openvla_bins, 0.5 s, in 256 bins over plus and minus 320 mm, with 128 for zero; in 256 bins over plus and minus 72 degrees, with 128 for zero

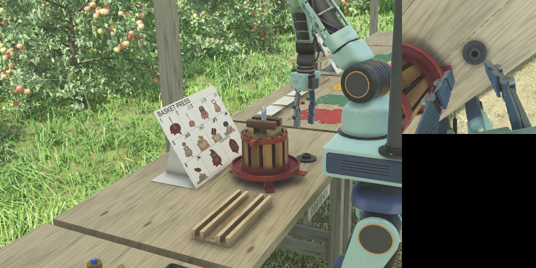R 383 -52 1857, 4 95 32, 84 -20 51, 60. Base. Camera 1509, -6 -95 -31

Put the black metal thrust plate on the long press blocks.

134 158 143 127 134 128 116 128 128 128
